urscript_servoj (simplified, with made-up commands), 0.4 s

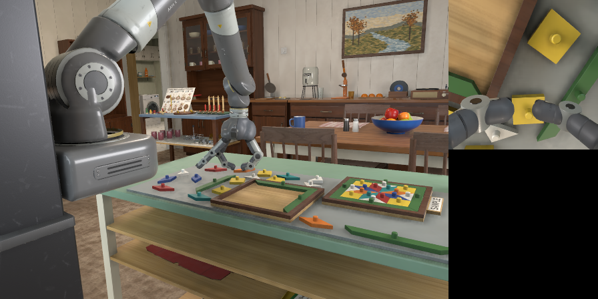R joints 9 41 19 104 -26 45 -111, 599 64 70, -1 5 -100, -44 90 5, 18, tips 0 -22 158, 30 125 157, 0 19 160, -30 125 157. Torso joints 738. Base. Camera -268 -619 357, 75 64 -19, 64 -77 -4
servoj([0.1624, 0.7163, 0.3234, 1.8073, -0.4621, 0.7779, -1.9316])
rq_move(225)
set_thumb([0.000, -0.022, 0.158])
set_index([0.030, 0.125, 0.157])
set_middle([0.000, 0.019, 0.160])
set_ring([-0.030, 0.125, 0.157])
set_torso([0.738])
set_base([0.000, 0.000, 0.0000])

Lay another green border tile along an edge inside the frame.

servoj([0.0408, 0.7420, 0.3375, 1.8314, -0.4714, 0.7331, -1.8237])
set_thumb([0.000, -0.021, 0.158])
set_base([0.000, 0.000, 0.0004])
